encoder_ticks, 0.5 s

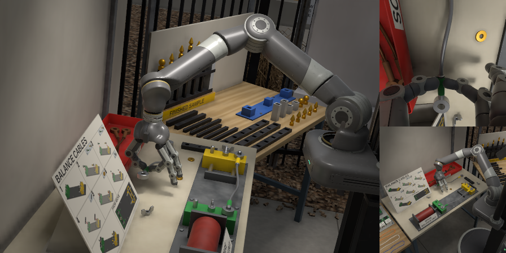R joints 31 60 56 89 -73 73 -151, 661 53 893, -3 1 -100, -98 19 3, 6, tips 0 -19 157, 30 96 175, 0 10 159, -30 96 176. Torso joints 776. Camera 548 1756 1751, 0 -93 -38, -99 -5 13
2400,2727,2681,3064,1215,2880,333,6,0,-19,157,30,96,175,0,10,159,-30,96,176,776

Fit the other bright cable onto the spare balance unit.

2389,2703,2690,3100,1216,2884,324,0,0,-8,151,30,95,176,0,-8,148,-30,95,176,776
